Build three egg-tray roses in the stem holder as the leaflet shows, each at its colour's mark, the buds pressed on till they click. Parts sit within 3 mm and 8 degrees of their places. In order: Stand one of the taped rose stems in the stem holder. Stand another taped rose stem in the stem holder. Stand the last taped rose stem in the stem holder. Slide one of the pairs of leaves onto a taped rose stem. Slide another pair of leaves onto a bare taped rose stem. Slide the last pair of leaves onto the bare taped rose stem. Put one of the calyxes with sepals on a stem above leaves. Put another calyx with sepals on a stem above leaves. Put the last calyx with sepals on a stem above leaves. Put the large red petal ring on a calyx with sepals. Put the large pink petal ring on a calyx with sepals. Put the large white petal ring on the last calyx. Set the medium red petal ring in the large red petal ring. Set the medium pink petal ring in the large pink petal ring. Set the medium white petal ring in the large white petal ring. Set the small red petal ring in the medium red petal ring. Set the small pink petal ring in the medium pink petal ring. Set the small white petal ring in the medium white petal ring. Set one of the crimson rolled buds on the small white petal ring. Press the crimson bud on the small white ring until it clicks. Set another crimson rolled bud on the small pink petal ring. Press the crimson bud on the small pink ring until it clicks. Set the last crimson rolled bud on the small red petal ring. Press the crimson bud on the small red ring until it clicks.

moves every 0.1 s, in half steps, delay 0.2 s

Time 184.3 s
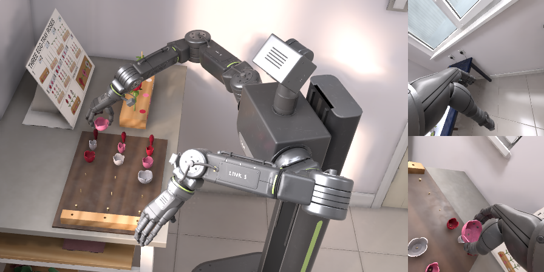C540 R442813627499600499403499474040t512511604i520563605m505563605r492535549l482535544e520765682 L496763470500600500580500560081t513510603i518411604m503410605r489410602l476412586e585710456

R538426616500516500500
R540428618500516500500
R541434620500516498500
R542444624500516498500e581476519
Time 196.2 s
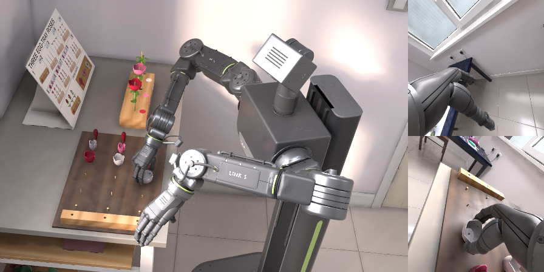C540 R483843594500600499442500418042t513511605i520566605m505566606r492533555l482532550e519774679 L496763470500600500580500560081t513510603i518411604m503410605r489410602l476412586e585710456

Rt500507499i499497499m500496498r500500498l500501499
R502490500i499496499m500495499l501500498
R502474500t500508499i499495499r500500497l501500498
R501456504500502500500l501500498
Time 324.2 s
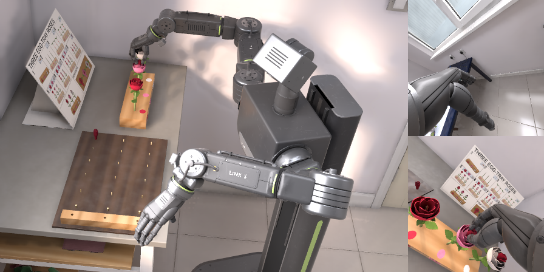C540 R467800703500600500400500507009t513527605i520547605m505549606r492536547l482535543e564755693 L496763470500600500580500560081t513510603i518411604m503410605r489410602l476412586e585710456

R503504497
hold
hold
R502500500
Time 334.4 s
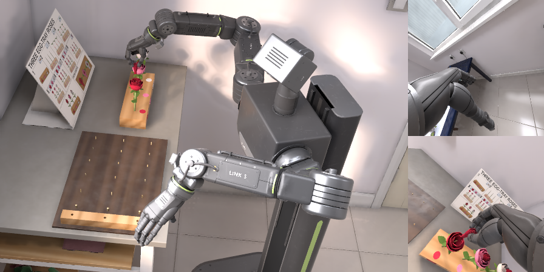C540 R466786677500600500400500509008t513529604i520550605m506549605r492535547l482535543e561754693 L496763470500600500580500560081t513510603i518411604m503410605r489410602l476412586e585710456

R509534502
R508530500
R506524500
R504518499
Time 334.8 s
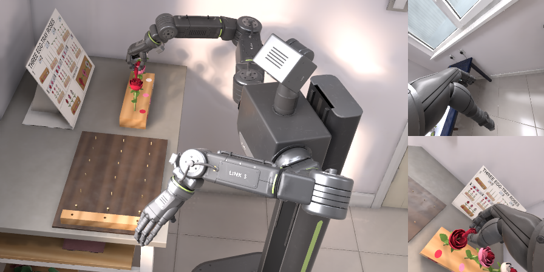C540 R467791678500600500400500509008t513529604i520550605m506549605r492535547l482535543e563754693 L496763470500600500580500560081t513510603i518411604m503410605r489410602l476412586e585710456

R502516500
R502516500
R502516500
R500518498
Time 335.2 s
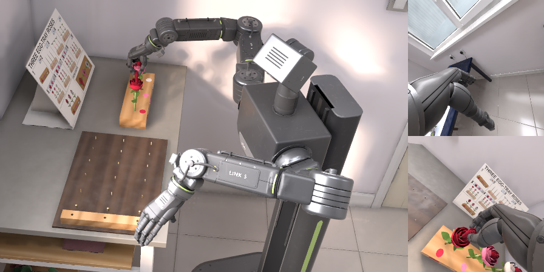C540 R467795678500600500400500509008t513529604i520550605m506549605r492535547l482535543e563754693 L496763470500600500580500560081t513510603i518411604m503410605r489410602l476412586e585710456

R500520498
R498522499
R498522499
R500516498
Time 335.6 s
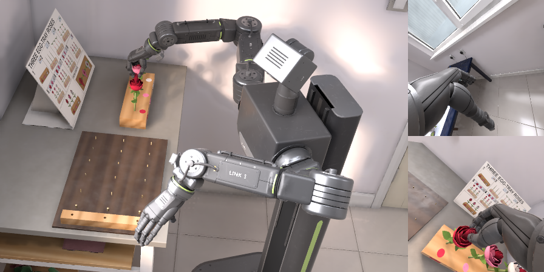C540 R467798677500600500400500509008t513529604i520550605m506549605r492535547l482535543e563754693 L496763470500600500580500560081t513510603i518411604m503410605r489410602l476412586e585710456

hold
hold
R502498500
hold
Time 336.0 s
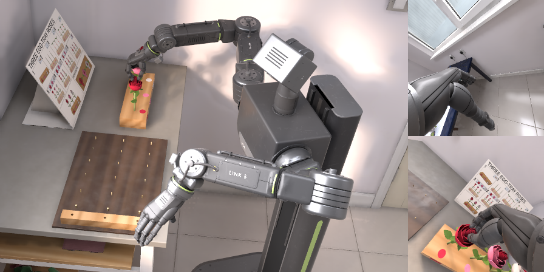C540 R466801677500600500400500509008t513529604i520550605m506549605r492535547l482535543e563754693 L496763470500600500580500560081t513510603i518411604m503410605r489410602l476412586e585710456

hold
Rt501508498i499496499m500496499
Rt501500500i500499500m500499500
Rt500499500i500501500m500501500
Rt500499500i500502500m500502500
Rt500499500i500502500m500503500
Rt500498500i500503500m500503500
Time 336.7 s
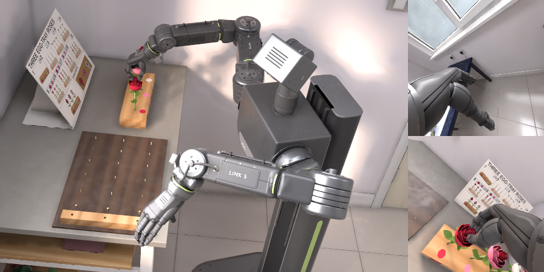C540 R466801677500600500400500509011t514526605i520551605m506550606r492535547l482535543e563754693 L496763470500600500580500560081t513510603i518411604m503410605r489410602l476412586e585710456

Rt499493500i500507500m500508500r500500502l500500502
Ri500506500r500499503l500499503
Rr500498506l500498505
Rr500499505l500499503
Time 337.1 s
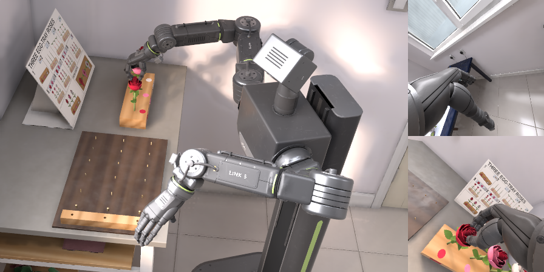C540 R466801677500600500400500509021t513522605i520557605m506556606r492535548l482535544e563754693 L496763470500600500580500560081t513510603i518411604m503410605r489410602l476412586e585710456

Rr500500503l500500503
Rr500500502
Rr500500502
Rl501500501
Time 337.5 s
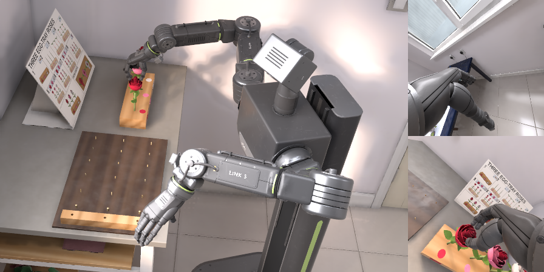C540 R466801677500600500400500509027t513520605i520559605m506559606r492534553l481533548e563754693 L496763470500600500580500560081t513510603i518411604m503410605r489410602l476412586e585710456

hold
Rr500500501
Rl500500501
hold
Rl500499501
R502490500
R502480500
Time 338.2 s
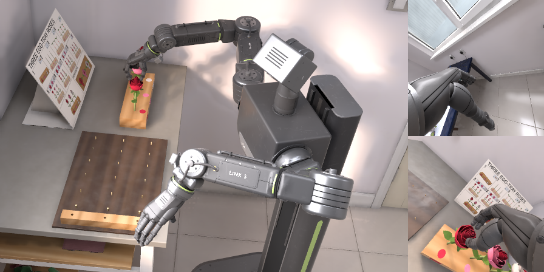C540 R466801677500600500400500509027t513519605i520559605m506559606r492534556l482533550e563754693 L496763470500600500580500560081t513510603i518411604m503410605r489410602l476412586e585710456

R502472500
R502470500
R494476500e490506501
R484484500e480512501
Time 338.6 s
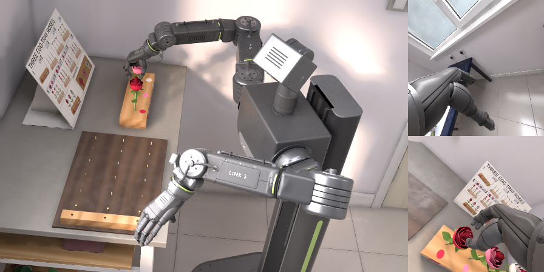C540 R466798677500600500400500509027t513519605i520559605m506559606r492534556l482532550e563754693 L496763470500600500580500560081t513510603i518411604m503410605r489410602l476412586e585710456

R475494500e473510501
R471500499
R479506499
R491510498
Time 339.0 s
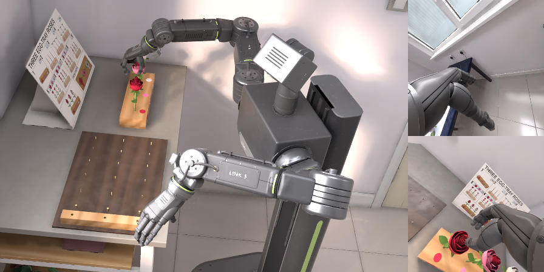C540 R463796678500600500400500509027t513519605i520559605m506559606r492534556l482532550e560755693 L496763470500600500580500560081t513510603i518411604m503410605r489410602l476412586e585710456

R500512500
R502512500
R502510500
R502512500
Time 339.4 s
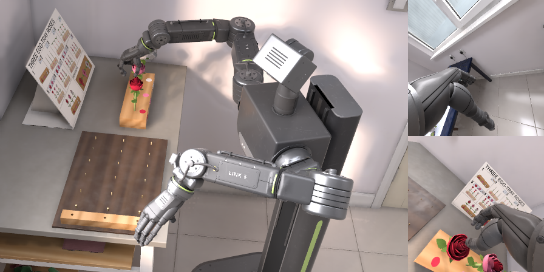C540 R461797678500600500400500509027t513519605i520559605m506559606r492534556l482532550e557755693 L496763470500600500580500560081t513510603i518411604m503410605r489410602l476412586e585710456

R502516500
R502518501t500499500
R500520502
R500520502t499497500
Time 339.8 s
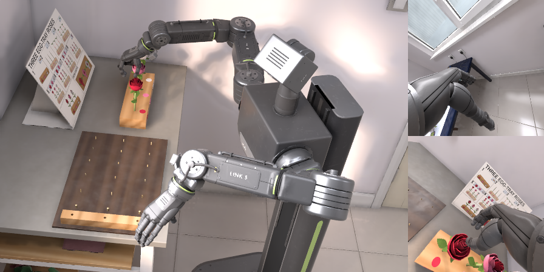C540 R461798677500600500400500510025t513521604i520559605m506559606r492534556l482532550e557755693 L496763470500600500580500560081t513510603i518411604m503410605r489410602l476412586e585710456

Rt499495501
Rt499493502
Rt499492502
R501518504t498491502
Rt498491502
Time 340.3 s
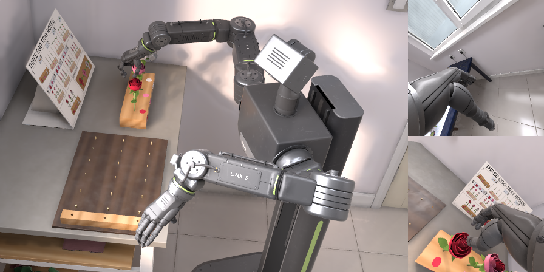C540 R461798677500600500400500510022t513524603i520559605m506559606r492534556l482532550e557755693 L496763470500600500580500560081t513510603i518411604m503410605r489410602l476412586e585710456

Rt498490503
hold
Rt499492502
Rt499492501
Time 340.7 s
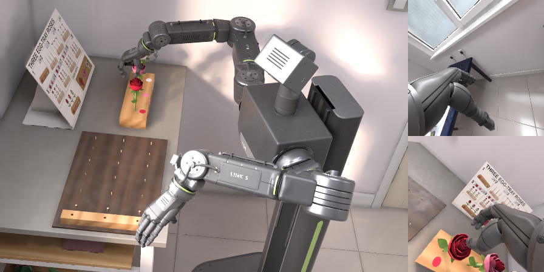C540 R461798677500600500400500510026t512520604i520559605m506559606r492534556l482532550e557755693 L496763470500600500580500560081t513510603i518411604m503410605r489410602l476412586e585710456

R501516504
R501510504
R501502504
R501498504t500498501
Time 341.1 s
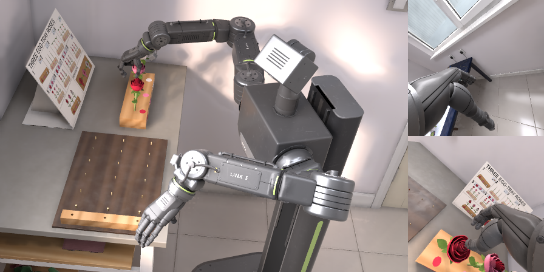C540 R461798677500600500400501510031t512516605i520559605m506559606r492534556l482532550e557755693 L496763470500600500580500560081t513510603i518411604m503410605r489410602l476412586e585710456

R500492502t500499501
R502486501t500501500
R510484499t500502500
R520486497t501504499
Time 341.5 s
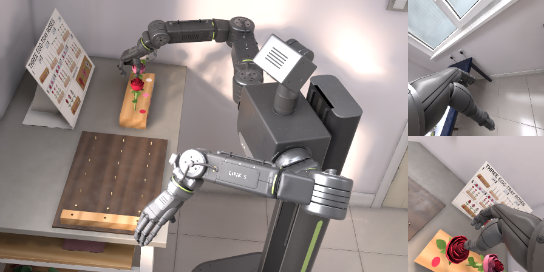C540 R461798678501600500400501510032t512514606i520559605m506559606r492534556l482532550e557755693 L495763470500600500580500560081t513510603i518411604m503410605r489410602l476412586e585710456

R528492497t501504499
R530498497
R526506498
R516516498t500501500
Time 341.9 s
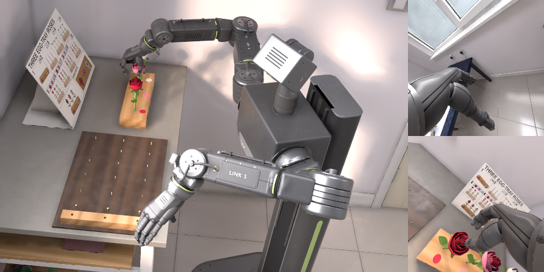C540 R463796677500600500400500510028t513518605i520559605m506559606r492534556l482532550e559755693 L496763470500600500580500560081t513510603i518411604m503410605r489410602l476412586e585710456

R508524498
R504528499
R504524499
hold
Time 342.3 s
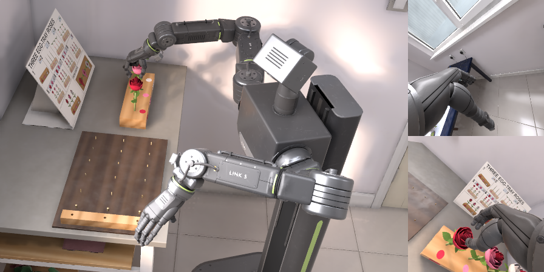C540 R466798677500600500400500509027t513519605i520559605m506559606r492534556l482532550e562754693 L496763470500600500580500560081t513510603i518411604m503410605r489410602l476412586e585710456

hold
hold
Rt500501500m500498500
Rt500506500i500495500m500494500
hold
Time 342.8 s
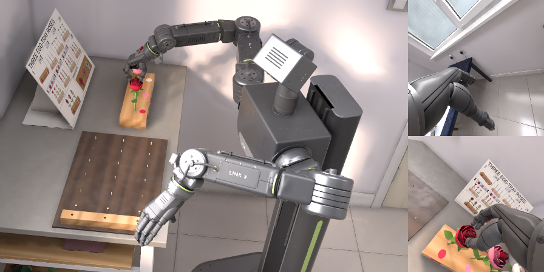C540 R466801677500600500400500509027t513520605i520559605m506559606r492534556l482532550e562754693 L496763470500600500580500560081t513510603i518411604m503410605r489410602l476412586e585710456

Rt500505500i499495500m500494500
Rt500505500i499495500m500494500
Rt500505500i500495500m500494500
Rt500505500i500495500m500494500
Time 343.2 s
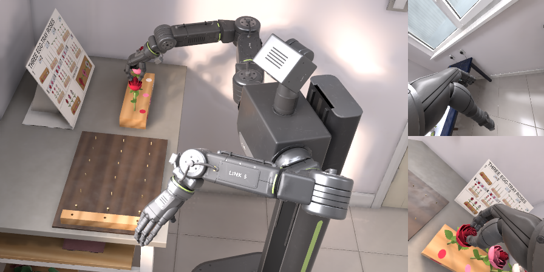C540 R466801677500600500400500509016t513525605i520554605m506553606r492534556l482532550e562754693 L496763470500600500580500560081t513510603i518411604m503410605r489410602l476412586e585710456

Rt499500499i500495500m499499499
Rt500506498i500498499m499496498
Rt501511496i499497498m499495497r500500498l500500498
Ri499498499l501500498
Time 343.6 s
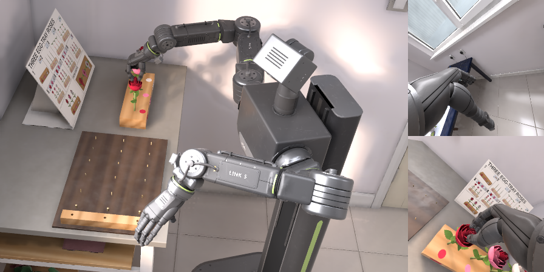C540 R466801677500600500400500509011t513526605i520550606m506549607r492534556l482532550e562754693 L496763470500600500580500560081t513510603i518411604m503410605r489410602l476412586e585710456

Rt501509498i499498499m500496498r500500497
R502498500t500508498l501500498
Ri499496499r500500498
Rr500500498l500500498
